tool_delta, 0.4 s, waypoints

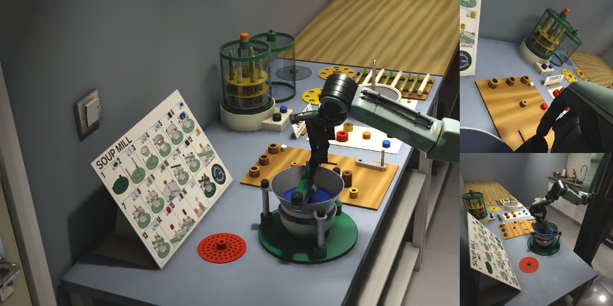R 165 890 1545, 1 100 3, -11 -3 99, 17, tips 22 31 129, 23 79 130, 8 54 76, -14 52 67. Base. Camera 1059, -3 49 87, 100 6 0

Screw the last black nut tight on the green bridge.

R501502500499503436499t500501500i500501500m500499507r500497509 B500500500
